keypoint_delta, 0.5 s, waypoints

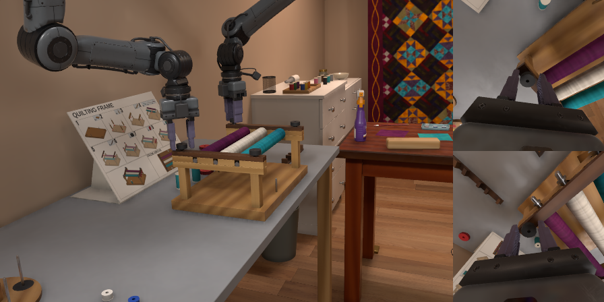R 9 279 1453, 0 100 0, 51 0 -86, 39. L -135 282 1145, 0 100 0, 96 0 29, 39. Base. Camera 1262, -2 26 97, 100 6 0

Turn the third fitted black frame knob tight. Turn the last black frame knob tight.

R500500499471500451529500551 L499501500459500539542499459 B500500500
